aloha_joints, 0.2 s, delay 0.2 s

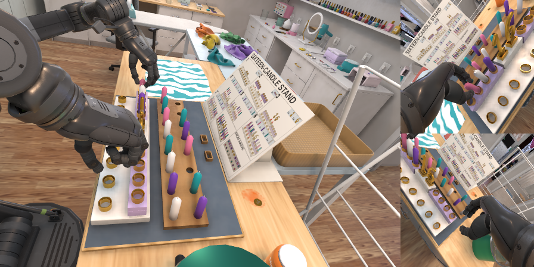R joints 116 62 -70 110 -84 88 -154, 449 -245 217, 0 0 -100, 90 43 0, 29, tips 15 25 124, 24 69 125, 7 69 125, -10 40 66, -21 39 59. L joints 107 55 -74 113 83 -78 35, 489 182 140, 1 0 -100, -91 42 -1, 19, tips 15 -31 124, 24 -64 125, 6 -66 125, -10 -42 56, -22 -42 51. Torso joints 214. Base. Camera 492 -510 508, 26 74 -62, 96 -17 20
[1.867, 0.960, -1.300, 1.973, 1.452, -1.368, 0.615, 0.19, 0.015, -0.031, 0.124, 0.024, -0.064, 0.125, 0.006, -0.066, 0.125, -0.010, -0.042, 0.056, -0.022, -0.042, 0.051, 2.033, 1.089, -1.226, 1.922, -1.465, 1.532, -2.685, 0.30, 0.015, 0.025, 0.124, 0.024, 0.069, 0.125, 0.007, 0.069, 0.125, -0.010, 0.040, 0.066, -0.021, 0.039, 0.059, 0.214, 0.000, 0.000, 0.000]

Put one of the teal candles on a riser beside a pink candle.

[1.916, 0.895, -1.271, 1.850, 1.495, -1.424, 0.556, 0.30, 0.015, -0.025, 0.124, 0.024, -0.068, 0.125, 0.006, -0.069, 0.125, -0.010, -0.040, 0.062, -0.021, -0.040, 0.056, 2.032, 1.089, -1.226, 1.921, -1.466, 1.531, -2.686, 0.31, 0.015, 0.025, 0.124, 0.024, 0.069, 0.125, 0.007, 0.069, 0.125, -0.010, 0.040, 0.066, -0.021, 0.039, 0.059, 0.214, 0.000, 0.000, 0.000]
